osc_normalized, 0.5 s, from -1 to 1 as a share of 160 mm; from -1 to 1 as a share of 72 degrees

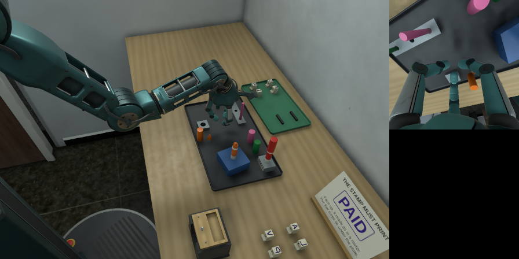R 577 -109 68, 0 0 -100, -99 -13 0, 22, tips 0 -19 152, 16 10 152, -17 10 152. Base. Camera 52 -531 757, 45 49 -75, 73 -69 -1

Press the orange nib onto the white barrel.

[-0.116, -0.006, 0.025, 0.002, 0.001, 0.214, 0.71, 0.000, 0.000, 0.000, 0.000, 0.000, 0.000, 0.000, 0.000, 0.000, 0.000, 0.000, 0.000]
